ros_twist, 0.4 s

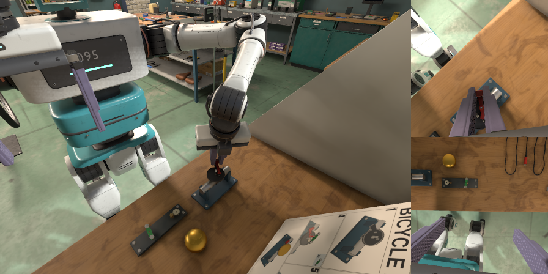R 353 -118 319, 0 0 -100, 0 -100 0, 128. L 404 209 96, -29 16 -94, 50 87 0, 13. Base. Camera 715 -71 529, -62 47 -63, 61 79 -1

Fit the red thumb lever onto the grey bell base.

right_twist: {linear: {x: 0.000, y: 0.000, z: 0.000}, angular: {x: 0.00, y: 0.00, z: 0.00}}
right_gripper: {position: 0.128}
left_twist: {linear: {x: 0.001, y: 0.000, z: -0.018}, angular: {x: 0.00, y: 0.00, z: 0.00}}
left_gripper: {position: 0.008}
cmd_vel: {linear: {x: 0.000, y: 0.000}, angular: {z: 0.000}}
